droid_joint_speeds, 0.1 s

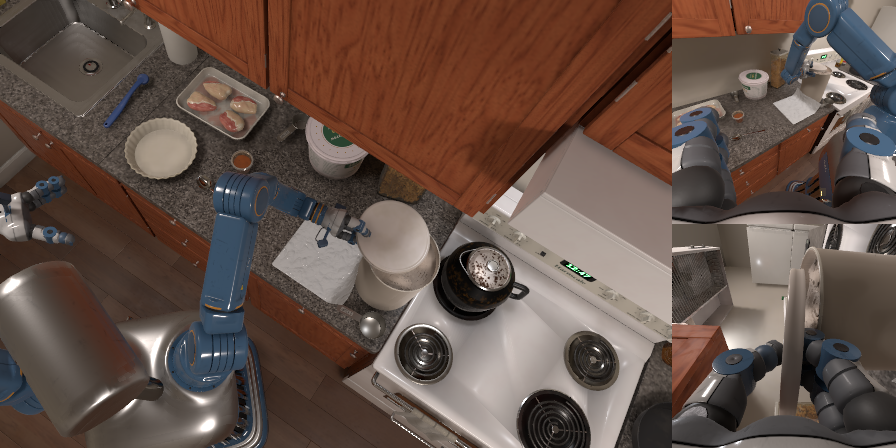R joints 3 50 -42 106 101 -77 157, 274 -584 305, -56 -83 -4, 2 3 -100, 0, tips 0 -9 113, 15 10 115, -15 11 115. L joints 15 1 -1 124 57 76 -28, 361 110 506, 13 -96 -25, -98 -16 13, 115, tips 0 72 116, 15 -71 117, -15 -71 117. Torso joints 395. Camera -145 -278 1534, 34 -18 -92, -20 -97 11

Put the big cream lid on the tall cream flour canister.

[-0.06, -0.04, -0.02, 0.26, -0.03, 0.02, 0.21, 1.00, 0.000, 0.000, 0.000, 0.000, 0.000, 0.000, 0.000, 0.000, 0.000, 0.01, 0.00, -0.01, 0.00, 0.00, 0.01, 0.00, 0.00, 0.000, 0.000, 0.000, 0.000, 0.000, 0.000, 0.000, 0.000, 0.000, 0.000]
